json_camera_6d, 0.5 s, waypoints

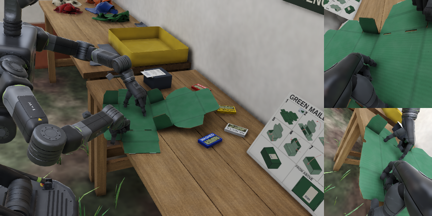R -192 121 1498, -6 79 61, 17 -60 78, 30, tips 15 15 107, 16 77 108, 6 43 74, -10 40 66, -21 39 59. L -125 9 1686, -8 88 47, -81 -33 49, 72, tips 14 15 122, 15 -102 124, 6 -43 74, -10 -40 66, -22 -39 60. Base. Camera 851, 9 -87 -49
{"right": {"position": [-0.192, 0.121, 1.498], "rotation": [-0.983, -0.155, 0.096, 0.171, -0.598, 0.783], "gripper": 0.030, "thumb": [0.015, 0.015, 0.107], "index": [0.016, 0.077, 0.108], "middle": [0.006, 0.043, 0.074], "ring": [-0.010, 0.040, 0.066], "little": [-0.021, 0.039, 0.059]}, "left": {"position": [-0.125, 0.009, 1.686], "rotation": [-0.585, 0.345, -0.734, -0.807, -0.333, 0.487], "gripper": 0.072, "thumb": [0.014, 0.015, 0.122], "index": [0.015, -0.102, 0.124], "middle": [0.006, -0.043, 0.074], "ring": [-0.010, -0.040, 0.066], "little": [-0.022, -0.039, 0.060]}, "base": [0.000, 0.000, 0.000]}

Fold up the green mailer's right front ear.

{"right": {"position": [-0.191, 0.068, 1.494], "rotation": [-0.983, -0.157, 0.096, 0.172, -0.600, 0.781], "gripper": 0.027, "thumb": [0.017, 0.019, 0.105], "index": [0.017, 0.078, 0.108], "middle": [0.006, 0.043, 0.074], "ring": [-0.010, 0.040, 0.066], "little": [-0.021, 0.039, 0.059]}, "left": {"position": [-0.129, 0.020, 1.695], "rotation": [-0.574, 0.346, -0.742, -0.814, -0.343, 0.469], "gripper": 0.057, "thumb": [0.018, 0.008, 0.123], "index": [0.015, -0.091, 0.126], "middle": [0.006, -0.043, 0.074], "ring": [-0.010, -0.040, 0.066], "little": [-0.021, -0.039, 0.060]}, "base": [0.000, 0.000, 0.001]}
